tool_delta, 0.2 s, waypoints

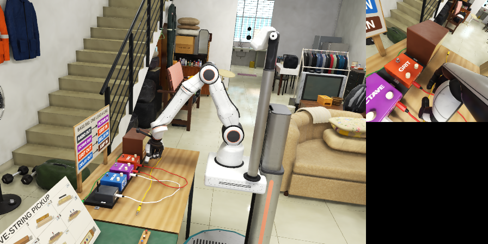R -175 834 1594, -22 95 -24, 1 24 97, 14, tips 24 42 155, 24 91 157, 9 62 105, -14 57 94, -30 55 85. Base. Camera 910, 2 33 95, 100 -6 0

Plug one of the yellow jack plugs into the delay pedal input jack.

R487440484502494467499t500500500i500500500m500500500r500499499l500500499 B500500500
